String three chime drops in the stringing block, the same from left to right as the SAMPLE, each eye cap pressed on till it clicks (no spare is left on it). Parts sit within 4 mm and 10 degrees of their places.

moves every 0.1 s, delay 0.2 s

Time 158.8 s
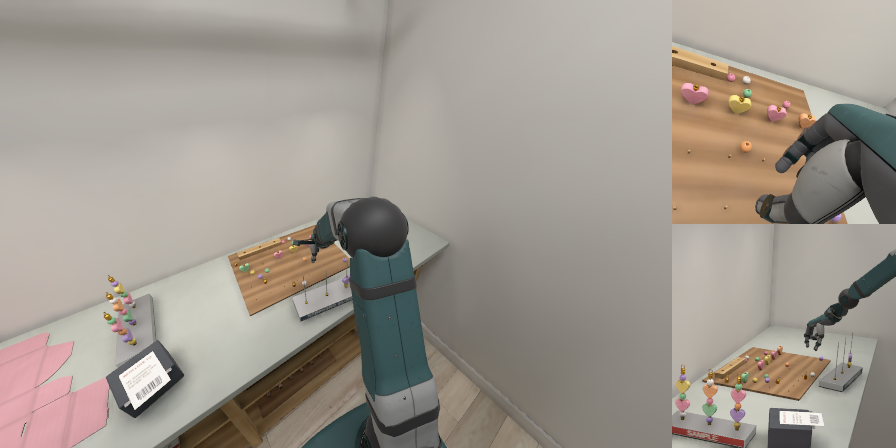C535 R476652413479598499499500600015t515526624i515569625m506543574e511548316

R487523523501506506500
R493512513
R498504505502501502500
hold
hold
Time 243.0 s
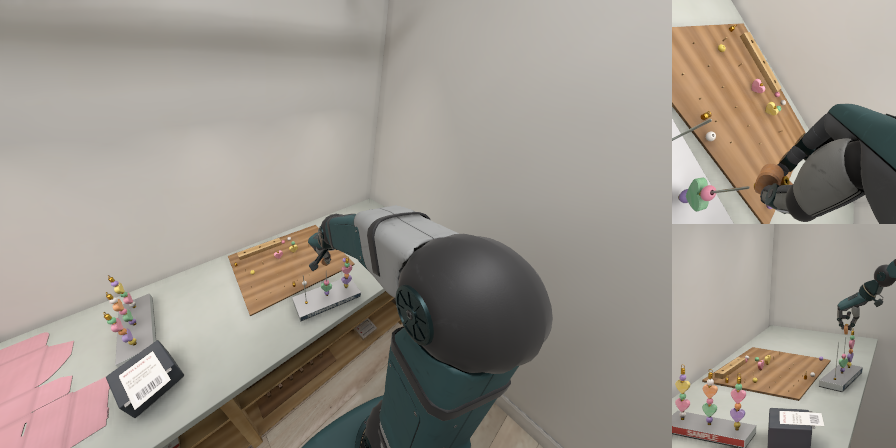C535 R490625381522596518439499579001t515535624i516559625m507544567e524535276

hold
R500501499501499499500
R500502499502498499500
R500503498502497499500
R500503498502497498500
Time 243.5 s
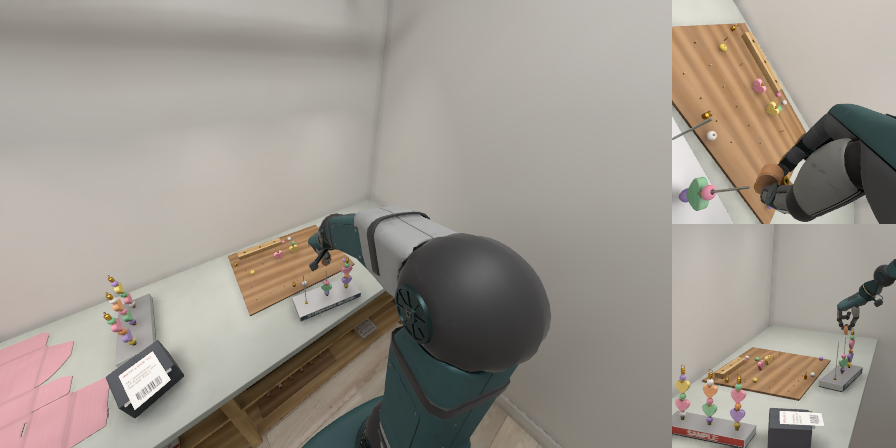C535 R490625381522596518438500579001t515535624i516559625m507544567e523535276

R500503498503497498500
R500503499503497499500
R500505499
R500509500
R500516500500500500500
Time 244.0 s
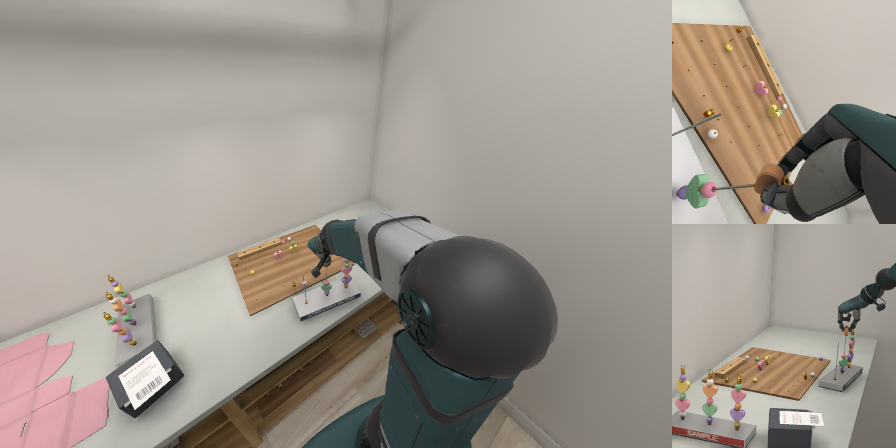C535 R490627380524594523434498575001t515535624i516559625m507544567e524535275

R500521500
R501520500498503502500
R501515501497506504500
R501508502495510507500
R501503502493513509500
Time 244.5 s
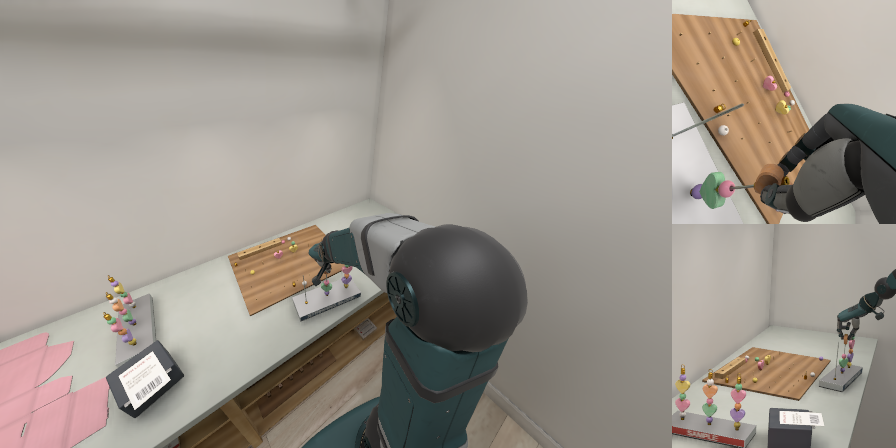C535 R491635380523595521436498577001t515535624i516559625m507544567e522535279

R501500502493515510500
R502500501494516510500
R502500501494516510500
R502500501495516510500
R502501501496516511500
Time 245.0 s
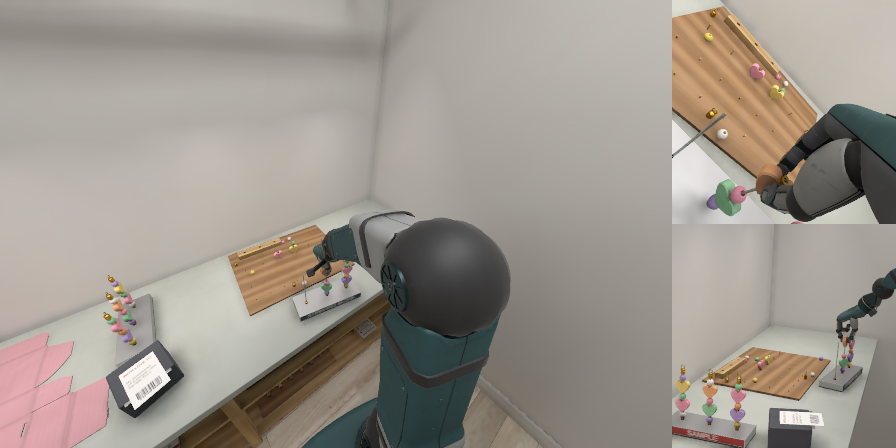C535 R491637380510599506457498590001t515535624i516559625m507544567e522535282

R503501500497516511500
R503501501497516511500
R503500501498516511500
R502501500498516511500
R502502499499516511500
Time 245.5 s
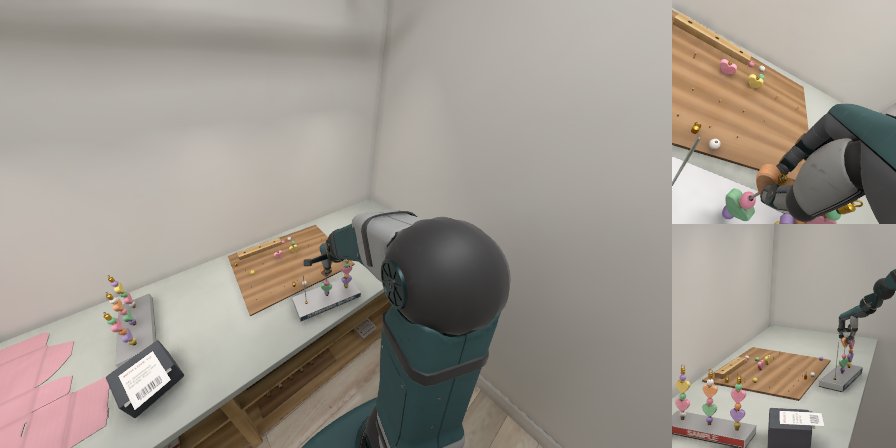C535 R491637381494600500482499598001t515535624i516559625m507544567e522535283

R502507500499514510500
R502512500500510508500
R501516500500506504500
R501515500
R501510500
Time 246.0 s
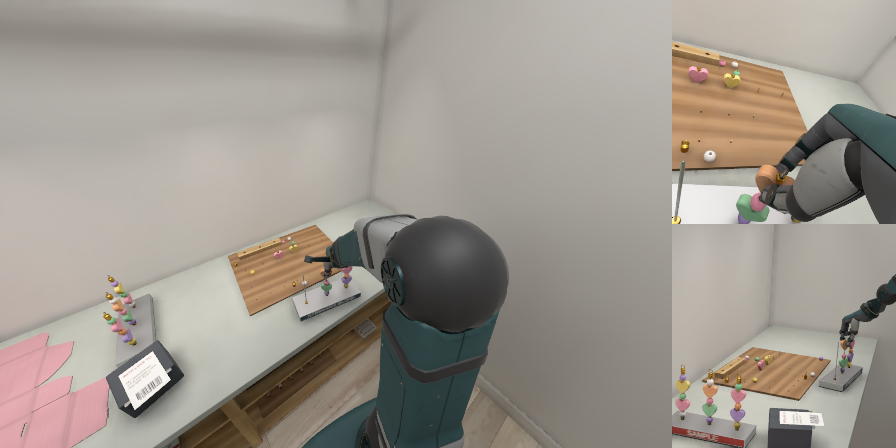C535 R491641380475597502508500600001t515535624i516559625m507544567e522535283

hold
hold
hold
R500500500500500500500t501503499
Rt500501500i500498500
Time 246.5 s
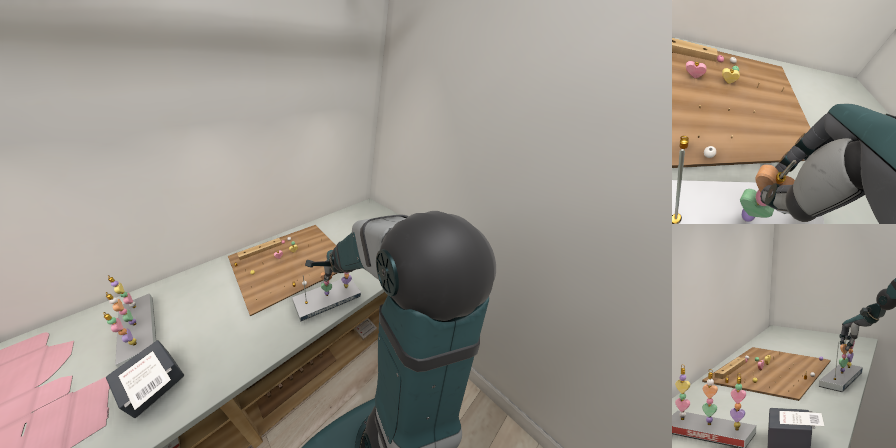C535 R491644381474597502509500600001t515535624i516559625m507544567e521536286

Rt500499500i500501500
Rt500497500i500504500
Rt500495500i500506500
Rt500493500i499507500m500500502
Rt500495500i499504500m500498504
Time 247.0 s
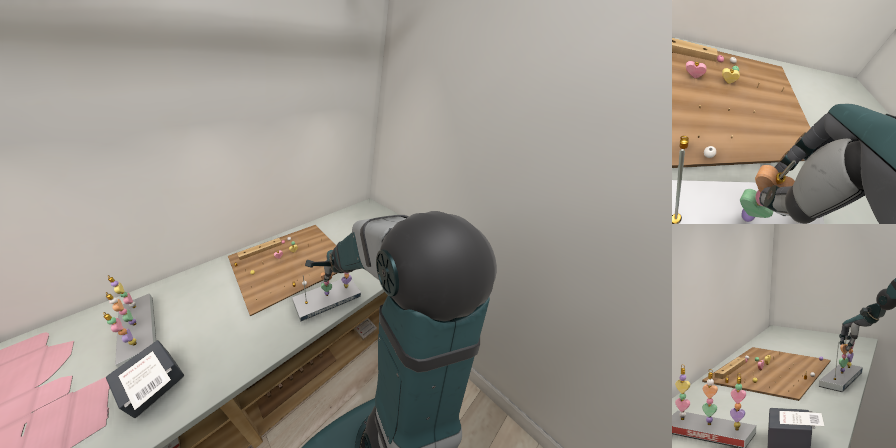C535 R491644381474597502509500600003t515533624i516561626m507544567e521536286

hold
R500498500t500497500i500502500m500499503
R500488500t500498500m500500502
R499475502
R494467510500501501500m499501502
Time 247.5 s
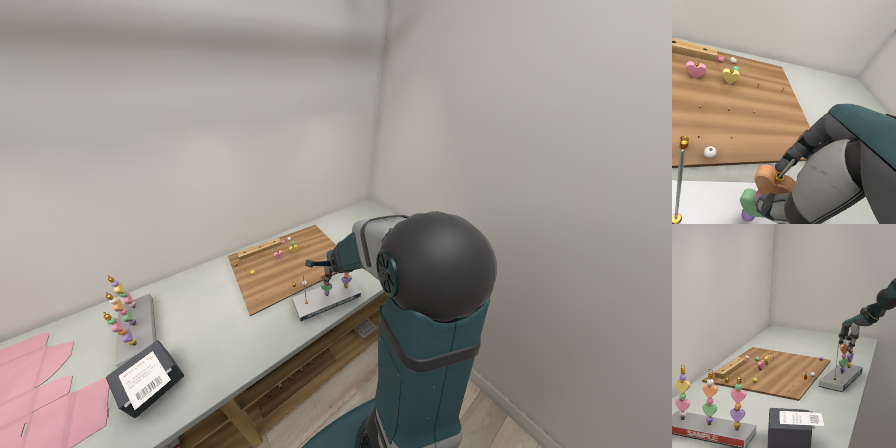C535 R491643380474597502509500600013t515526624i515568626m507542571e521536286

R488468520500501502500
R481487532500502504500
R477506540501503505500m500501501
R475519544501503505500m500501501
R474521544501503505500
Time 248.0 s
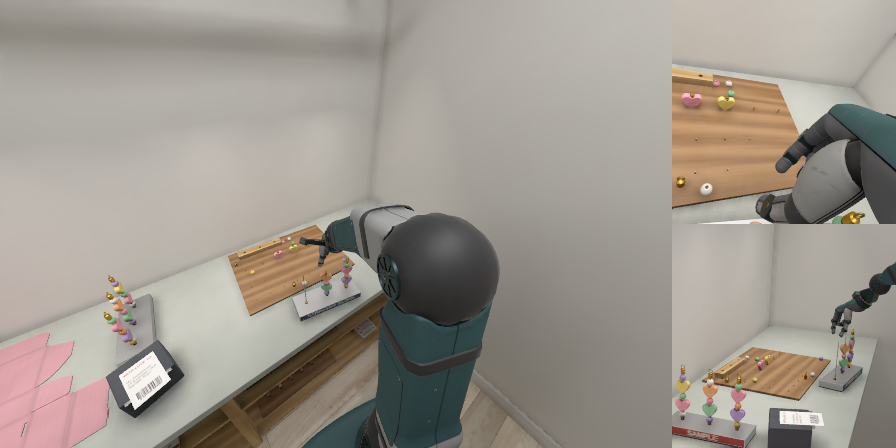C535 R485632390471596503511501599015t515526624i515569626m506543573e521536285

R474521544501503505500
R475521544502503506500
R475521544502503506500
R475521543502503506500
R475521544502503506500
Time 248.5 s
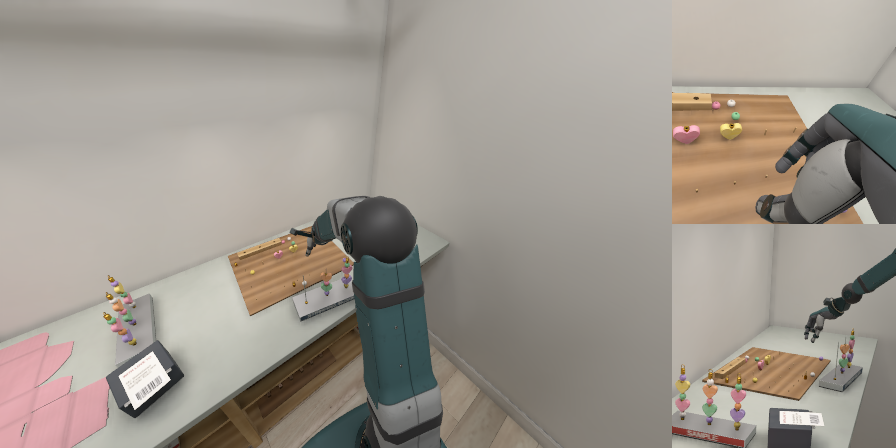C535 R474641411464593505516501599015t515526624i515569626m506543574e513544309

R475521544502503506500
R476521544502503506500
R476521544502503505500
R476521544502503505500
R475521544502503506500
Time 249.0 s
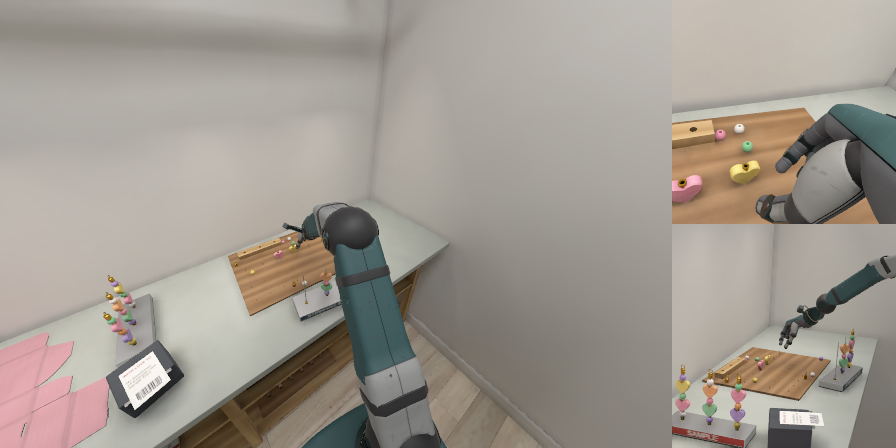C535 R460651433456589509521501598015t515526624i515569626m506543574e505559329

R475521544503503506500
R477521542503503505500
R481518536502503505500
R486513527502502504500
R493507515
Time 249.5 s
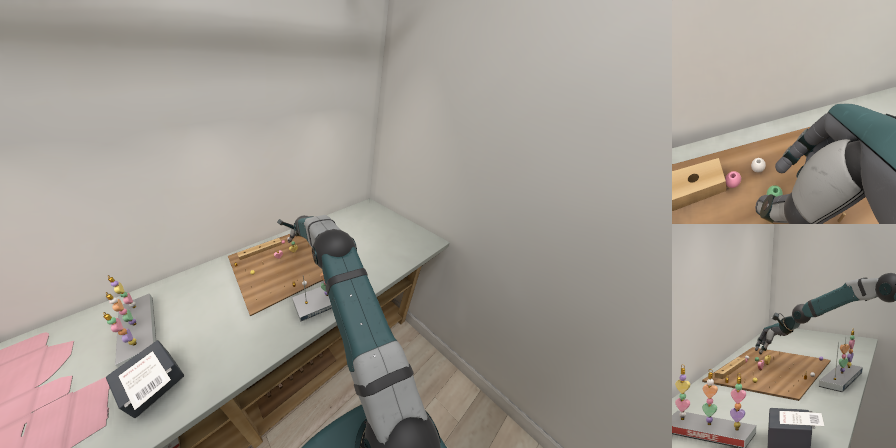C535 R446663457448585513526501597015t515526624i515569626m506543574e498583344

R498503506
hold
hold
hold
R498505508
R496511515
